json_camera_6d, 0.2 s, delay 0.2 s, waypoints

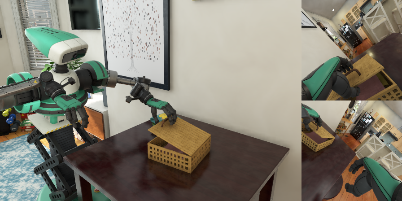R -286 99 943, 17 96 22, 84 -2 -55, 36, tips 15 21 124, 23 72 126, 7 73 125, -10 40 66, -21 39 59. L 70 109 1119, 36 93 6, -73 24 64, 61, tips 15 -9 124, 21 -85 125, 4 -84 125, -12 -85 122, -27 -87 109. Camera 1352, -3 -95 -32
{"right": {"position": [-0.286, 0.099, 0.943], "rotation": [0.520, -0.280, 0.807, 0.837, -0.025, -0.547], "gripper": 0.036, "thumb": [0.015, 0.021, 0.124], "index": [0.023, 0.072, 0.126], "middle": [0.007, 0.073, 0.125], "ring": [-0.010, 0.040, 0.066], "little": [-0.021, 0.039, 0.059]}, "left": {"position": [0.070, 0.109, 1.119], "rotation": [-0.581, 0.275, -0.766, -0.731, 0.237, 0.640], "gripper": 0.061, "thumb": [0.015, -0.009, 0.124], "index": [0.021, -0.085, 0.125], "middle": [0.004, -0.084, 0.125], "ring": [-0.012, -0.085, 0.122], "little": [-0.027, -0.087, 0.109]}}

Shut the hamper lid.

{"right": {"position": [-0.285, 0.099, 0.943], "rotation": [0.512, -0.279, 0.813, 0.841, -0.032, -0.540], "gripper": 0.036, "thumb": [0.015, 0.021, 0.124], "index": [0.023, 0.073, 0.125], "middle": [0.007, 0.073, 0.125], "ring": [-0.010, 0.040, 0.066], "little": [-0.021, 0.039, 0.059]}, "left": {"position": [0.066, 0.127, 1.126], "rotation": [-0.581, 0.275, -0.766, -0.731, 0.236, 0.640], "gripper": 0.061, "thumb": [0.015, -0.010, 0.124], "index": [0.022, -0.085, 0.125], "middle": [0.004, -0.085, 0.125], "ring": [-0.012, -0.085, 0.122], "little": [-0.027, -0.088, 0.109]}}
